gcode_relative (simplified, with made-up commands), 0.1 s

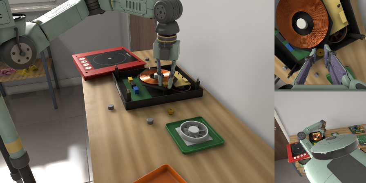R 593 -359 72, 0 0 -100, 47 -88 0, 22. Base. Camera 15 -794 441, 61 62 -50, 70 -72 -3

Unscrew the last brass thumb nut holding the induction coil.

G91 G1 X0.0 Y0.0 Z0.0 A0.4 B-0.2 C12.9 S12.6
